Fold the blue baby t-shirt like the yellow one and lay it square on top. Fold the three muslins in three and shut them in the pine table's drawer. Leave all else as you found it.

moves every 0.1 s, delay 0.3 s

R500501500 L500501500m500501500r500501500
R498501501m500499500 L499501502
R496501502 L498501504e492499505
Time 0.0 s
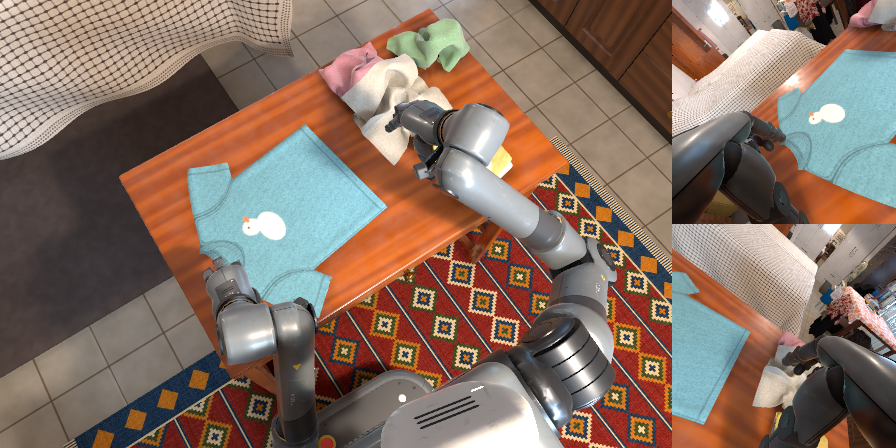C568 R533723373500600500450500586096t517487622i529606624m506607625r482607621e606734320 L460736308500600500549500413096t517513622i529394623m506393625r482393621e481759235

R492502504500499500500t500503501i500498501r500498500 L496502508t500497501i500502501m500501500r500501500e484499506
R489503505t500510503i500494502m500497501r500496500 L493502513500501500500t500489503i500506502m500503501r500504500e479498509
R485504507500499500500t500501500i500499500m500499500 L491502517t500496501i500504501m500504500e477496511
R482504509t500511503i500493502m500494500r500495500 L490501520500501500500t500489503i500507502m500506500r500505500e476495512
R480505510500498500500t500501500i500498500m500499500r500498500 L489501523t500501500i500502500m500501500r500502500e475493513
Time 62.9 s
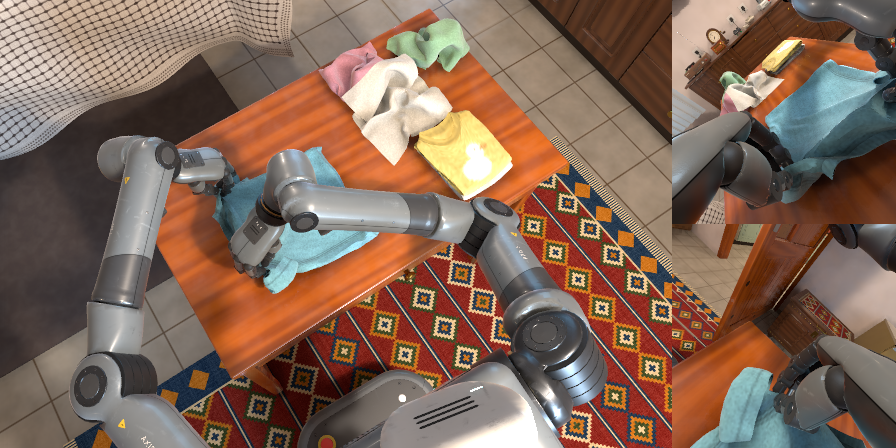C568 R465745326500600500425500434000t518545620i525559624m506557623r487554621e565727336 L441745363500600499411500455000t515455620i524443624m506443623r487446620e422700268

R501479498500503500500 L498479503
R500479498500503500500 L498480503500499500500
R500480498500502500500 L499481503500498500500
R500483498500502500500 L499483502
R500487498 L499486501500499500500
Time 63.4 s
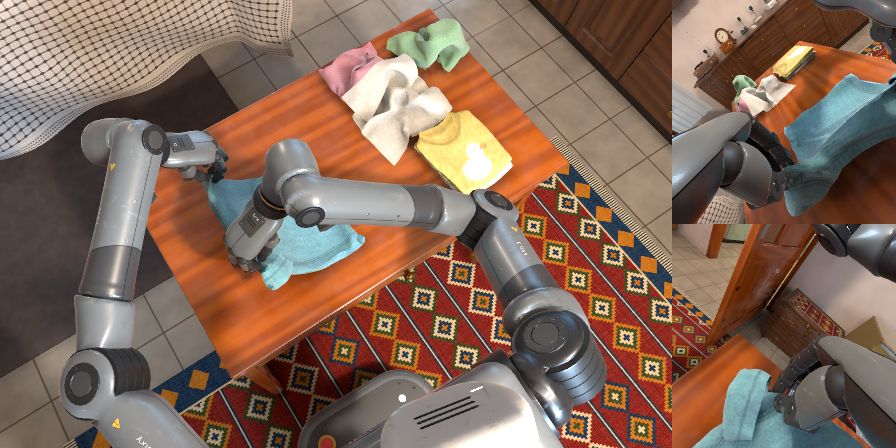C568 R465733325500600499421500439000t518545620i525559624m506557623r487554621e563723338 L440733365500600499412500452000t515455620i524444624m506443623r487446620e422694269

R500490499500501500500 L499490501
R501494500 L499494501500499500500
R501498500
L500500500
hold
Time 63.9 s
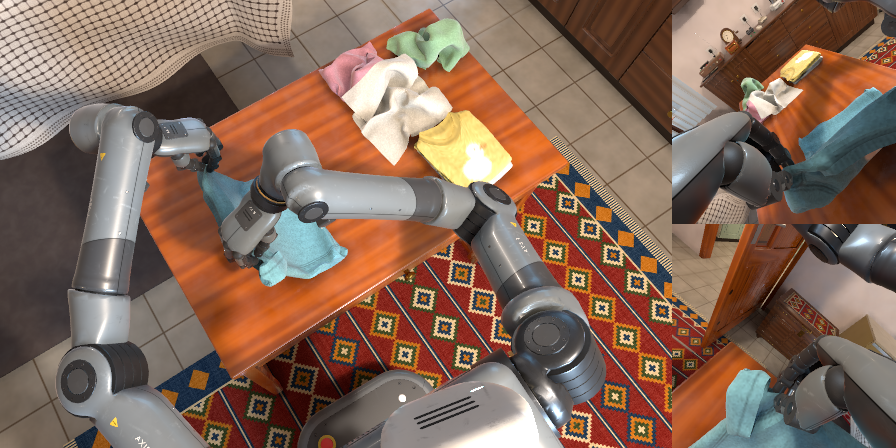C568 R465725324500600500419500441000t518545620i525559624m506557623r487554621e561720340 L439725366500600499413499450000t515455620i524444624m506443623r487446620e422690270

hold
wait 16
R499502499499501501500 L499503499499500502500
R498504498498501503500 L498505499498500504500
R497507497496500505500 L497507498497500505500
R495510497495500507500 L495509497496500507500
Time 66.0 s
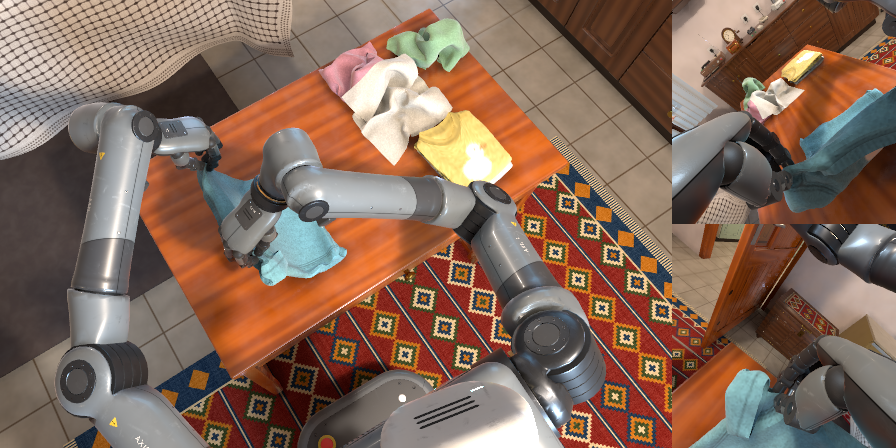C568 R465725324500600500419500441000t518545620i525559624m506557623r487554621e561719340 L439725366500600499413499450000t515455620i524444624m506443623r487446620e422690270

R493512496494501509500 L494511496495500509500
R492514494493502511500 L492513495494500511500
R492516494493502511500 L492515495494500512500
R492517494493501511500 L492516495494500511500
R491517494493501510500 L491516495494500510500
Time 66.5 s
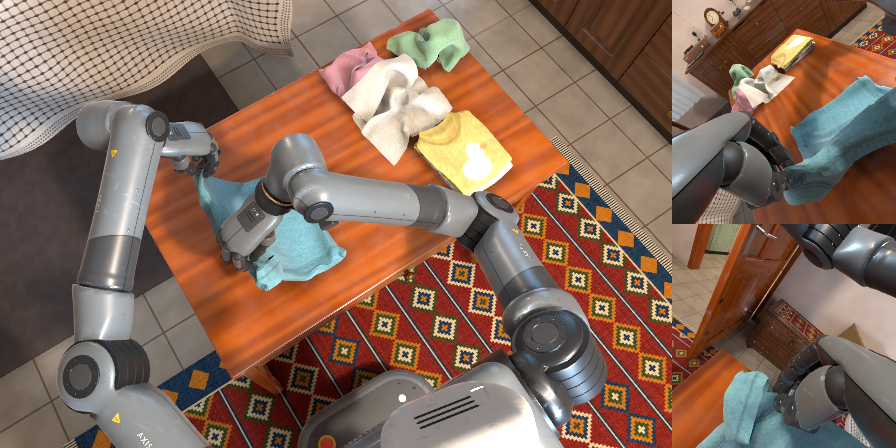C568 R462728323490599492419487443000t518545620i525559624m506557623r487554621e564725337 L436729364488599492414486450000t515455620i524444624m506443623r487446620e423689271

R490517494494501509500t504522489 L490516495495500510500e502495502
R490518494495500508500 L491517495496500509500e501497501
R491518494495500507500 L491517494496500507500
R490517493495500507500m500492497 L490517493496500506500r500501500
R489517493496500506500 L488517493496500507500
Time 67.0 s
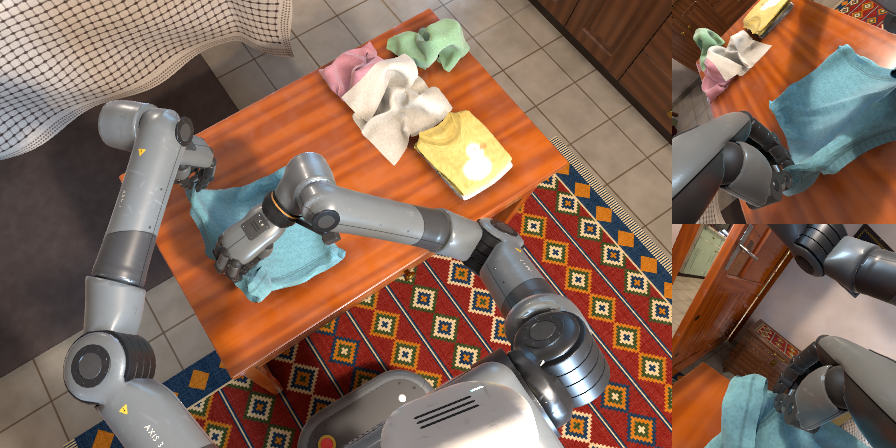C568 R456736319470593480422464448000t517546620i525558624m506557623r487554621e568737329 L431737361469593482419464453000t515455620i524443624m506442623r487446620e425688273

R488517492497500506500i499482493r500499500 L488517493496500507500m500508497
R488518492496500506500t504522488 L488517493497500506500
R489517493496500505500 L488517493497500505500
R490517494497500504500t504523488m500492496 L490516494497500504500
R492518495498500503500 L492517496498500503500i499517493
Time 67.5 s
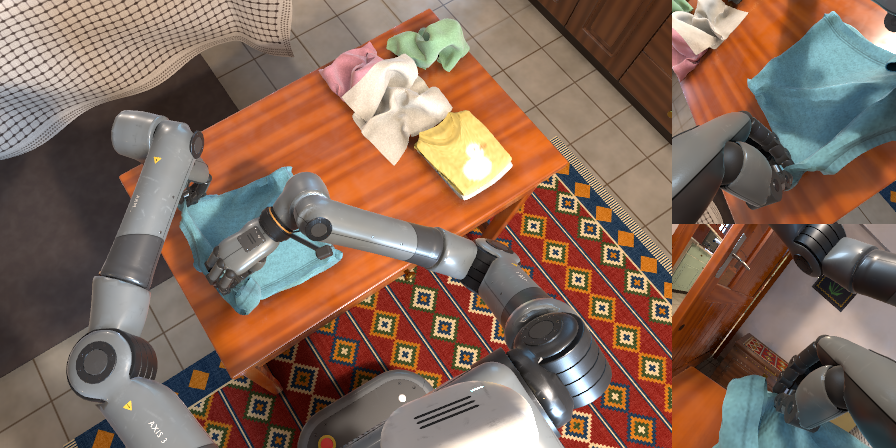C568 R450745315459587472428451452000t517546620i525558624m506557624r487554621e568743322 L425745357457587475425450457000t515455620i524443624m506442623r487447620e425690273

R495517497 L495517497499500502500
R499516499501500499500 L499516500501501499500
R503516501503500496500r500499500 L502515502503501496500
R505514502505500493500 L504514502505500493500
R506510503506500492500 L504511503506500492500
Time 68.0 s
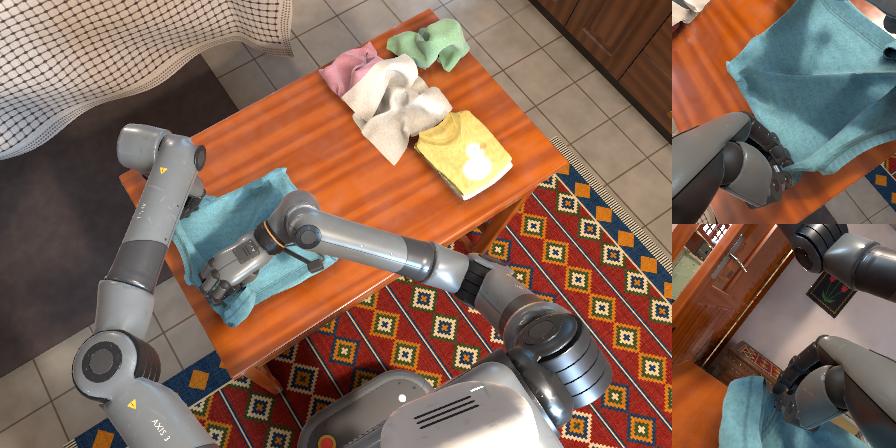C568 R445754312453582468431443454000t517546621i525558624m506557624r487553621e565746317 L419754354451582471429443459000t515455620i524444624m506443624r487447620e426693273

R505508502505500493500 L504508503504500493500
R503506502503501495500i498482492 L503505502503500495500
R502503501 L502504501502500497500
R501501500501500499500
hold
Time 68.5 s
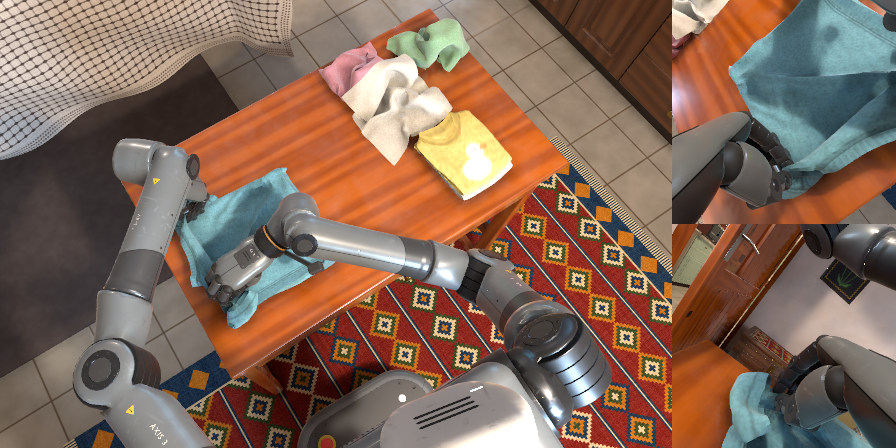C568 R447760314463589475426455450000t517546621i525558624m506557624r487553621e566745319 L422760356461589478422455455000t515455620i524444624m506443624r487447620e424698271

hold
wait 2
R500502499 L500501500500500499500
R500502499501500499500t503516493i499486495m500494498r500501500 L500501500501500499500t505484493i499513495m500506498r500499500
R499502499502499498500t501500500i500495499m500499500r500505500 L500501500501500498500t503499500i500503499m500501500r500495501
R499501499502499497500t500490502i500501500m500503500r499507500 L499501500501500497500t502510503i500497501m500498501r499493500
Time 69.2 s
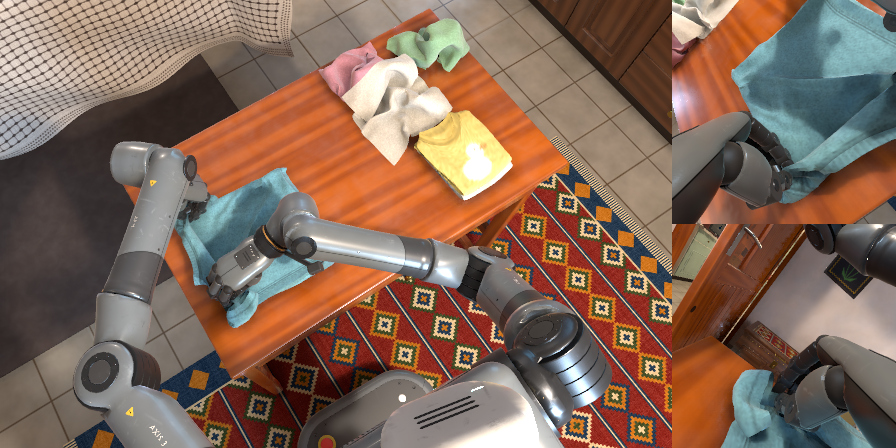C568 R448761314465591477424458450000t517546621i525558624m506557624r487553621e566744320 L422761356463591479421458455000t515455620i524444624m506443624r487447620e424698270

R499501499502500497500t500488503m500503500 L499502500502500497500t502512503i500496501m500497501
R499501499502500497500t500486502i500505500m500506500r499506500 L499502499502500497500t502514502i501493500m500495500r500495500
R499501499502500497500t500493501i500504500m500503500r500503500 L499501499502500496500t500506501i500497500m500498500r500498500
R499501500503500496500t500495500i500505500m500505500r500505500 L499501499502500496500t500505500i500495500m500495500r500495500
R499501500503500496500t500498500m500502500r500503500 L499501499502500496500t500502500i500498500m500497500r500497500
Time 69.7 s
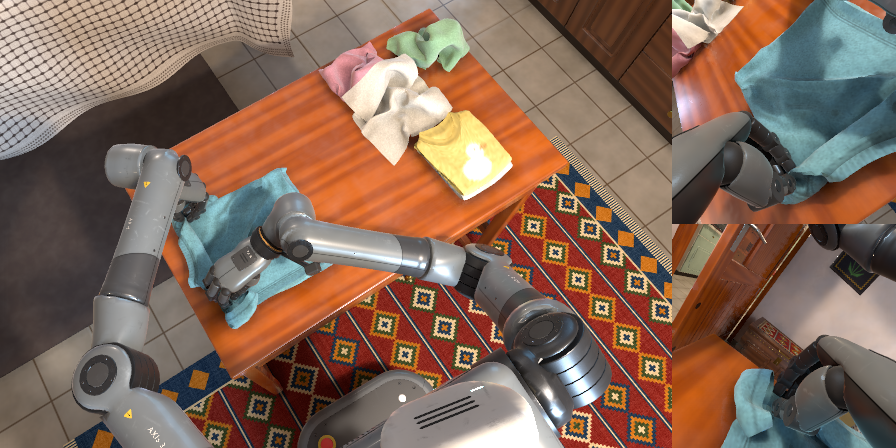C568 R447762314469593479423463448005t517538623i525558624m506559624r486559621e565743321 L422761356467593481420462454004t517463623i525442625m506441624r486441621e423699269

R499500499502500496500t500496500i500505500m500505500r500505500 L499501499503500496500t500504500i500495500m500495500r500495500
R499500499503500496500t500497500i500503500m500503500r500503500 L499500499503500496500t500502500i500498500m500498500r500498500
R499498500503500496500t500495500i500505500m500505500r500505500 L499499499502500496500t500505500i500495500m500495500r500495500
R500495500503501496500t500497500i500502500m500502500r500503500 L498497499502499496500t500502500i500498500m500498500r500498500
R501489501503501496500t500495500i500505500m500505500r500505500 L498491498503499495500t500505500i501495500m500495500r500495500e493494493
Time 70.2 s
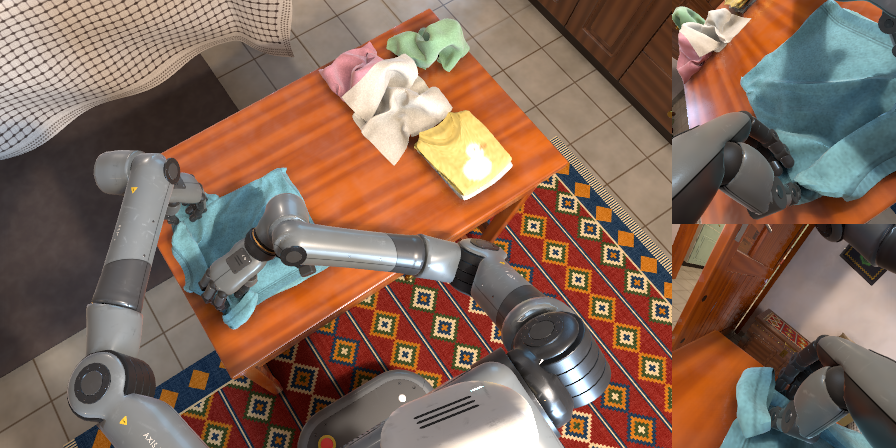C568 R447762314476596483421470446020t517529623i525565624m506565624r486565621e562741323 L422761356475596485417471452019t517471623i525435625m506435624r486435621e422700267

R501483501503501496500t500497500i500502500m500503500r500502500 L498485497503499495500t500502500i500498500m500498500r500498500
R501480502503502496500t500495500i500505500m500505500r500504500 L497481497503498495500t500506500i500495500m500495500r500495500
R502480502503502496500t500497500i500502500m500502500 L497482497503498496500t500502500i500498500m500498500r500498500
R503484503502502496500t500496500i500504500m500504500r500504500 L497486498502498497500t500505500i500495500m500495500r500495500
R504489504502502497500 L498490498501498497500t500502500i500498500m500498500r500498500
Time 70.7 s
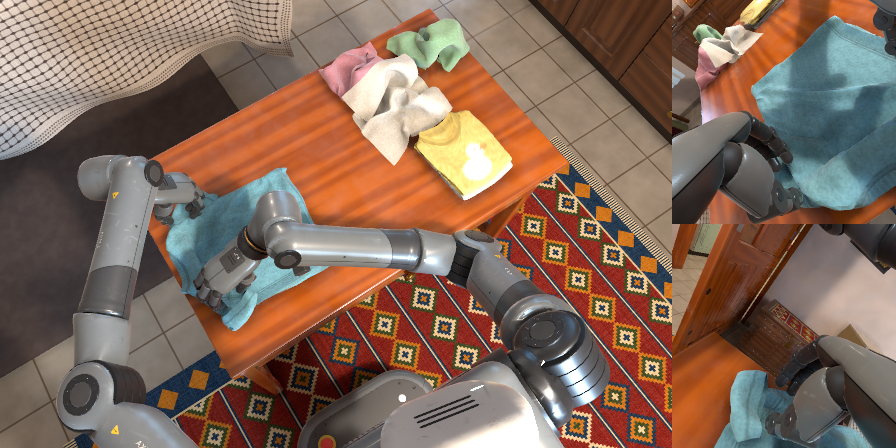C568 R447757314483598489418480446032t517523623i526571624m506571624r485571621e559738326 L421757355483598490416480450030t517477623i526430625m506429624r485429621e419699263

R505492506502502497500t500497500i500503500m500503500r500503500 L498492497501498497500t500504500i500496500m500496500r500496500
R507494508t500497500i500502500m500502500 L497493496502498497500i500498500m500498500r500498500
R509495509501502498500t500497500i500503500m500503500r500503500 L497494496502498497500t500504500i500497500m500497500r500497500
R511495511501502497500 L497495495501498498500
R513495513501502498500t500497500i500503500m500502500r500503500 L498495495501498498500t500503500i500497500m500497500r500497500
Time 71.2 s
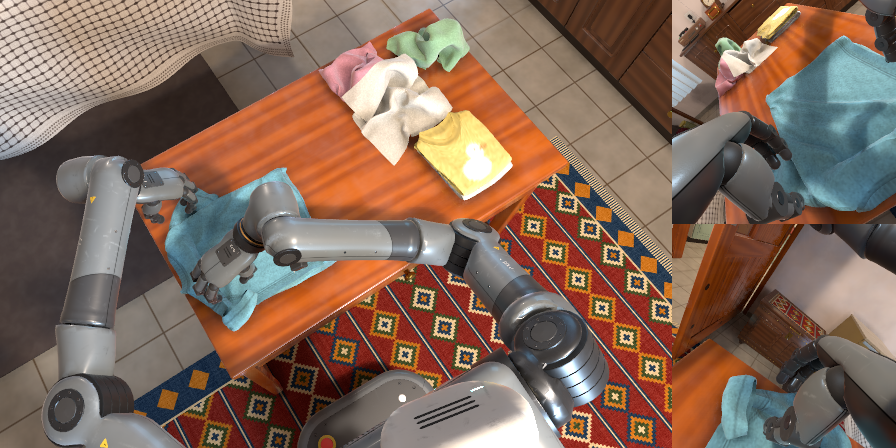C568 R450748316490599494415488448042t517518623i526576624m506576624r485576621e558733329 L420749353489599493417487446040t517481623i526425625m506425625r485425621e416697259

R515496515501502498500m500502500 L498495495502498498500
R517496517501502498500t500497500i500502500m500502500r500502500 L497495494502497498500t500503500i500497500m500497500r500497500
R519496518501503498500i500502500m500502500r500502500 L498496494501497498500
R521497520501503497500t500498500i500502500m500502500r500502500 L497496494501497498500t500502500i500498500m500498500r500498500
R522497522501502498500t500498500i500502500m500502500r500502500e514498504 L497496494501497499500t500502500i500498500m500498500r500498500
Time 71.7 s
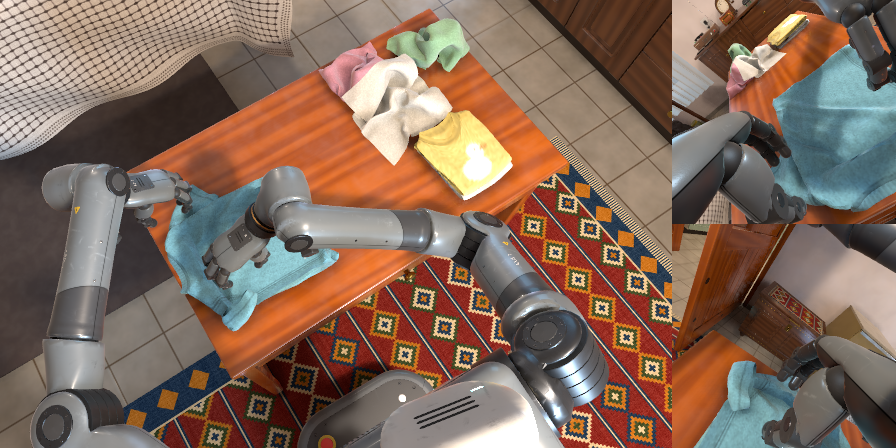C568 R456745323493600496413492451049t517514623i527579624m506580624r484580621e562732332 L419746351494600496418493443049t517486623i526421625m506420625r485421621e413697255

R524497524501502498500t500498500i500502500m500502500r500502500 L497496493501497499500t500502500i500498500r500498500
R526497525501503498500t500498500i500502500m500502500r500502500 L498497492501498498500t500502500i500498500m500498500r500498500
R527497526501503498500 L498497492501497498500
R528498528501503499500t500498500i500502500r500502500 L498497492501497499500t500502500i500499500r500498500e495495488
R531499530500503499500m500501500 L497498492501497499500i500499500m500499500e495494488
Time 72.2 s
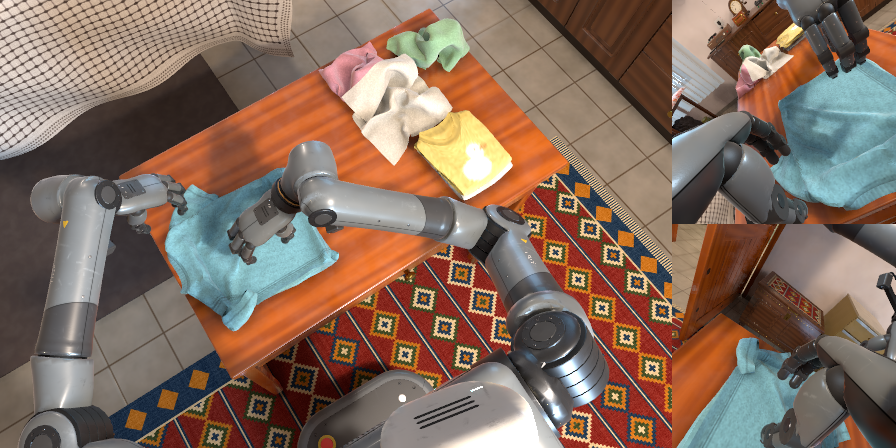C568 R468743335497600498411496455055t517511623i527582624m506583624r484583621e571730334 L417743348497600498422496438055t517489623i527418625m506417625r484417621e410697249

R532499531500503498500 L497499491500497499500i500499500m500499500
R532500531500503498500 L497500491500496499500
R531500531500503499500 L497499492501496500500
R528501527 L498500492500497500500
R524500522501502500500 L498500494500498500500
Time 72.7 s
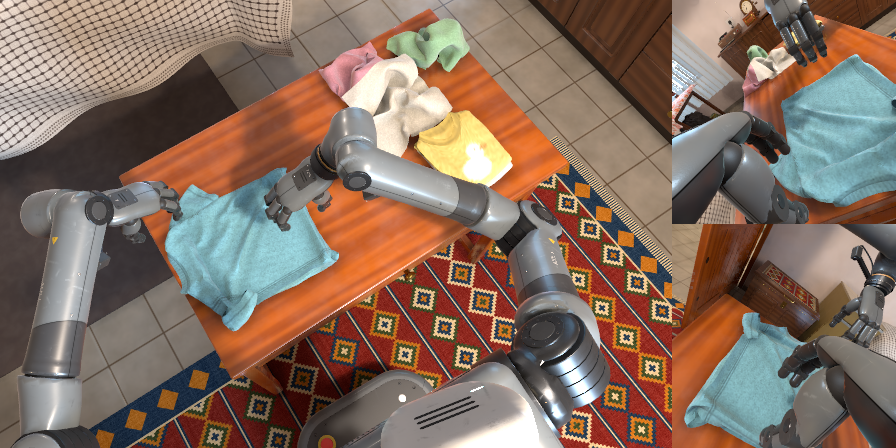C568 R485741350499600500408499461059t516509623i527585624m506584624r484585621e583728335 L416742343499600499425499434059t517491624i527416625m506416625r484415621e408696242

R517501517 L498501496
R511501511500501499500 L499501497500499500500
R506501506 L500501498
hold
hold
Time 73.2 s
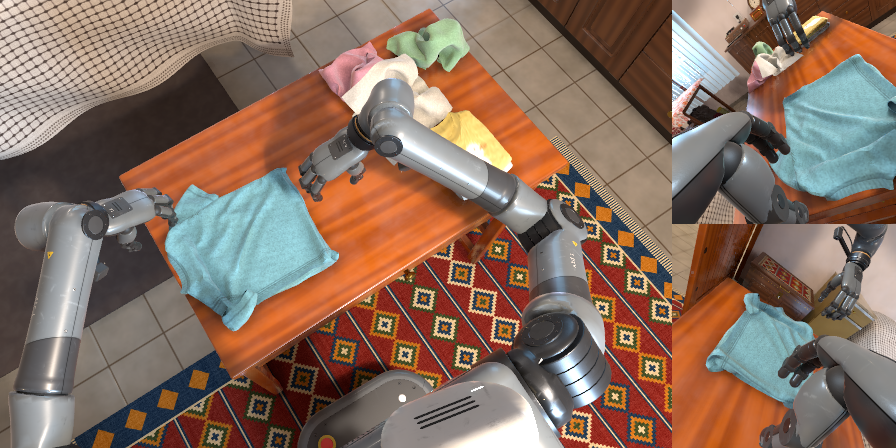C568 R499741364499600500406499465059t516509623i527585624m506584624r484585621e592726334 L414741340499600500429500430059t517491624i527416625m506415625r484415621e406695237

hold
R499501496t500501500i500499500m500499500r500499500 L503502503t500499500i500501500m500501500r500501500
R497501493t500503500i500497500m500497500r500497500 L507501506500501500500t500497500i500503500m500503500r500503500
R496501489500499500500t501505500m500499500 L512501509500502500500t500495500m500501500
R495502486500498500500t501514499i499493500m500497500r501494500 L517501513500503500500t501486499i499507500m500504500r501506500
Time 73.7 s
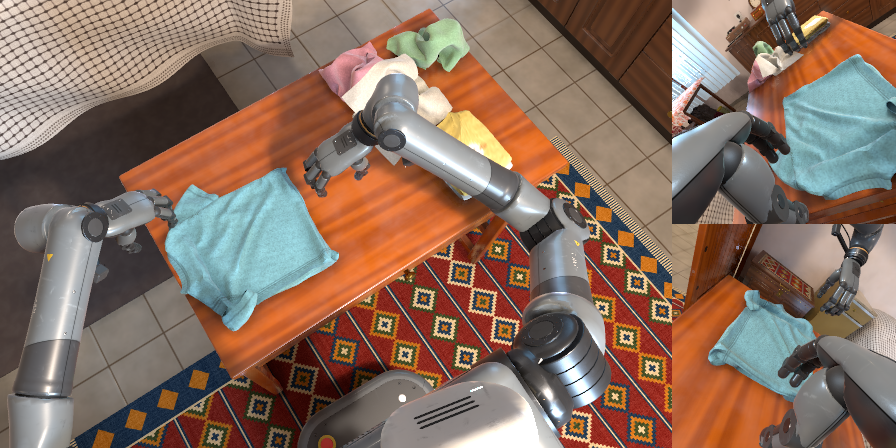C568 R500741365500600500406500465059t516509623i527585624m506584624r484585621e593725334 L415741339500600500429500429059t517491624i527416625m506415625r484415621e406695236

R493503482500497500500t500504500i500496500m500496500r500496500 L522502517500504500500t500496500i500504500m500505500r500504500
R492504479500497500500t500505500i500496500m500497500r501494500 L525503519500504500500t500495500i500504500m500503500r501506500
R491505477500497500500t501514498i499491499m500494499 L526504520500504500500t501486498i499510499m500506499
R491506477500497501500t500503500i500496500m500496500r500496500 L526505520500504500500t500497500i500505500m500504500r500504500
R490507478499497501500i500497500m500496500r500496500 L527506520501504500500i500503500m500505500r500504500e509499522
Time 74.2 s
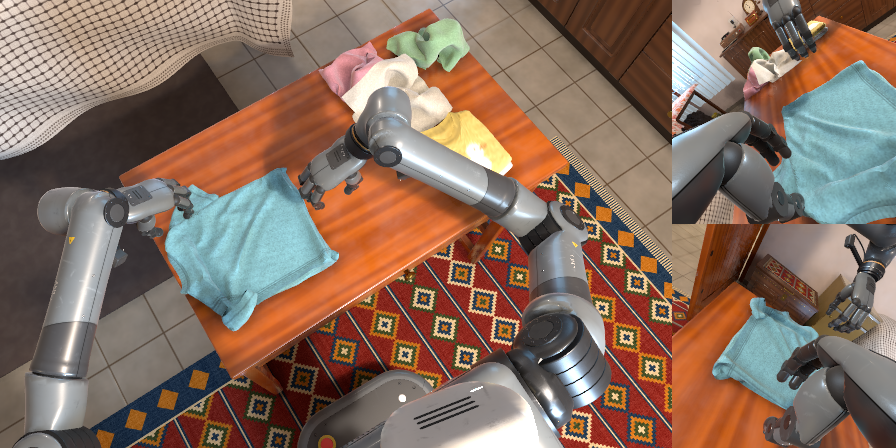C568 R497742358500600500408500462045t517518623i526578624m506580624r485579621e592727333 L424741346500600500426500433044t517482623i526422625m506421625r485421621e408696243

R490508479499497500500t499497501i500498501m500496501r500495500 L526506520501504500500t499503501i500501500m500504500r500505500
R490508480500497500500m500496501 L525507519500504500500t500499500m500501500
R489509480500497500500t500499500i500500501m500498500 L525509518500503500500t501490498i500506499m500502499
R489509482500498500500t501509498i500495499m500498499 L525509517501503500500t500499500i500501500m500502500
R488509482500498500500t500501500i500499500m500498500 L525509517501503500500t500496500i500502500
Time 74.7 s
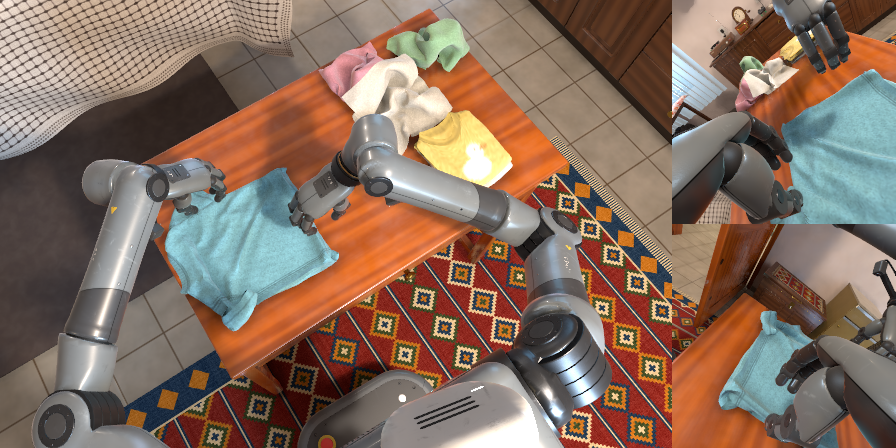C568 R492745346500600500410500457034t517522623i526572625m506574625r485572621e591730332 L438744357500600500421500439033t517478623i526429624m506427624r485428621e413698255

R487512482500497500500t500504500i500496499m500498500 L525512518500503500500t501489498i500506499m500504500
R487514483500497500500t499497501i500501500 L526516518500503500500t500501500i500500501m500500501
R488517485500497500500 L523520515t499507501i500497501m500500501
R490519488 L517522511501501500500
R494520492 L510522506
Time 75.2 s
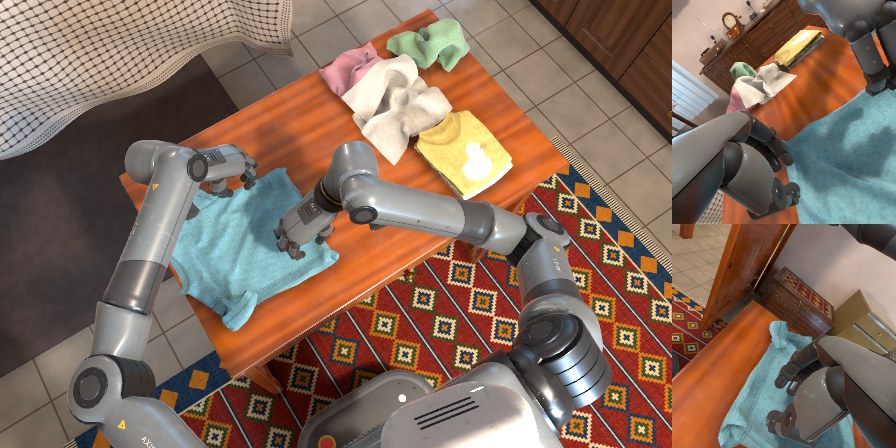C568 R485750335500600500412500452027t517526623i525568624m506570624r485570621e587732331 L452749367500600499417500444018t518467622i525435624m506431624r485430621e422701267

R498519495t500499500 L504520503
R500516499 L501516501
R500512500 L500511500e500499501
R500506500 L501506500
hold
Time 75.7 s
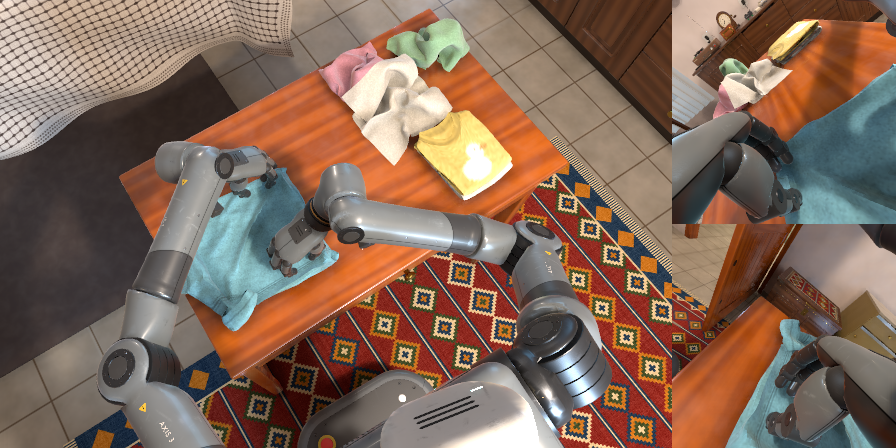C568 R481760331500600500413500450030t517524623i526569624m506570624r485570621e585736328 L459760371500600500416500445030t516476623i526430625m506430625r485430621e429705272

R500501500
hold
hold
R500502500 L500503500
R500504500 L500504500
R500505499 L500504500
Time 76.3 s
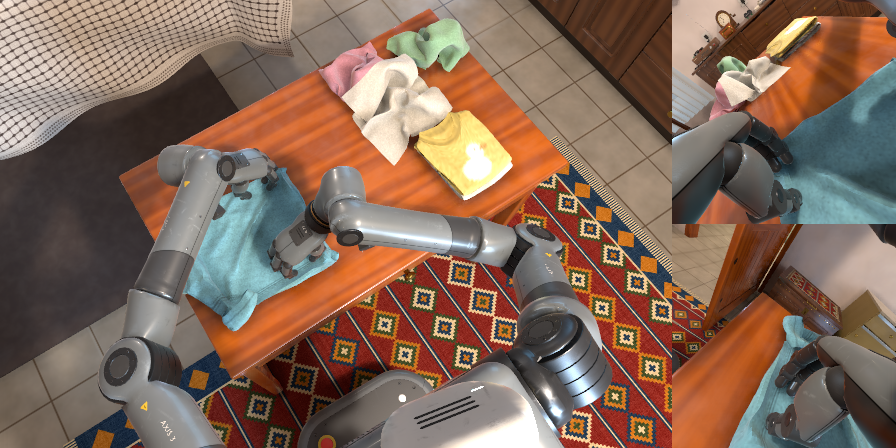C568 R481762331500600500413500450030t517524623i526569624m506570624r485570621e585737327 L459762371500600500416500445030t516477624i526430625m506430625r485430621e429705273

R500505499 L500504500
R500504500 L500505500
R500504500 L500505500
R500505500 L500504500
R500505500 L500504499
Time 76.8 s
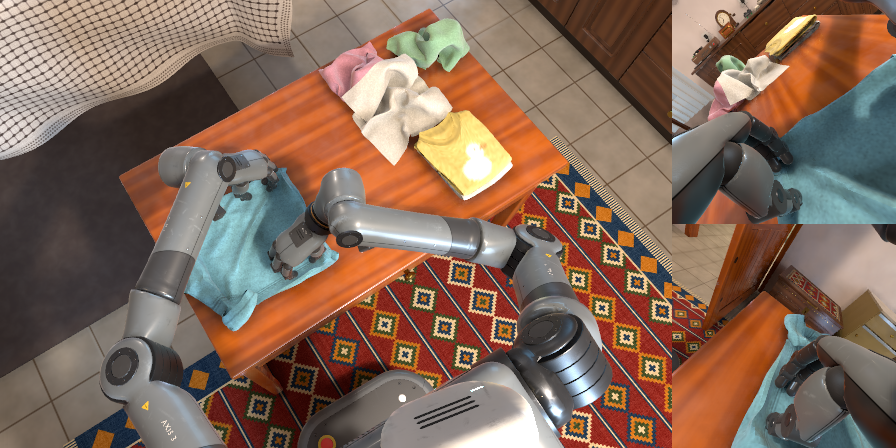C568 R481764331500600500413500451030t517524623i526569624m506570624r485570621e585737327 L459764371500600500416500445030t516477624i526430625m506430625r485430621e429706273

R500504500 L500505499
R500505500t500502500i500498500m500498500r500498500 L500505500t500499500i500502500m500501500r500502500
R501505500t501510498i500496499r501494500 L500505500t501494499i500505499m500503499r501507500
R501505500500500500500t502519495i499491498m500495499 L499505500t501488497i499507498m500504498
Rt503524493i499488497m500494498r500496500 L499505500t501486497i499508498m500504499r500505500
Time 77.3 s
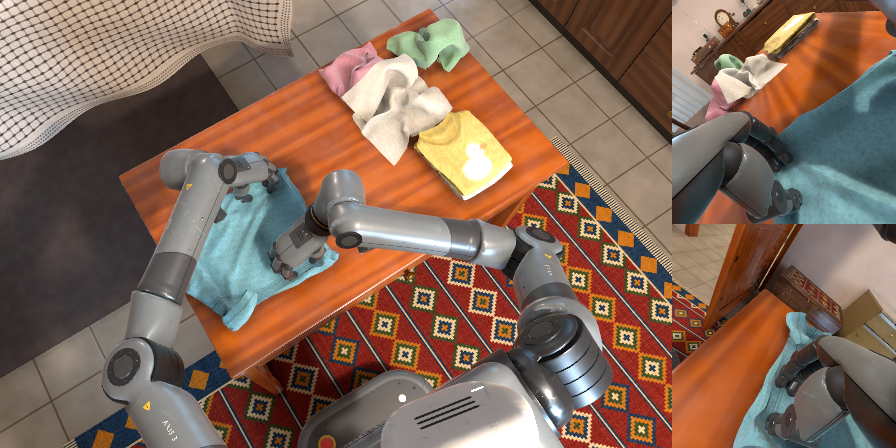C568 R481765331500600500413500450030t517523624i526569624m506570624r485570621e585737327 L459765371500600500416501445030t516477624i526430625m506430625r485430621e430707273

R500505501t501515496i499491498r500497500 L499505500t501491498i500505499
Rt500502500i500497500m500498500r500497500 Lt500497500r500502500
Rt499496502i500500501m500499501r500497500 Lt500502501i500500501r500502500
Rt499494502i500501501r500497500 L499505500t500503502i500499501r500502500
R501505501t499494502r500497500 Lt500504502m500501501r500502500
